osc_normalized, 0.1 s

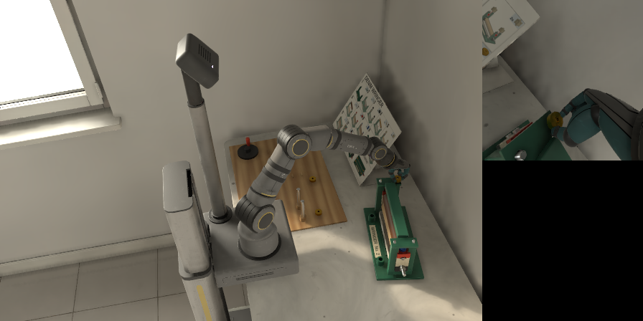R 597 149 936, 0 0 -100, 100 7 0, 8, tips 10 25 103, 13 54 105, 6 38 53. Base. Camera 13 -1085 2283, 2 74 -67, 98 -13 -12

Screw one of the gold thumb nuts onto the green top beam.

[0.002, 0.006, 0.000, 0.000, 0.000, -0.031, 1.00, -0.019, -0.082, 0.034, -0.015, 0.087, 0.041, 0.000, 0.000, 0.000, 0.000, 0.000, 0.000]
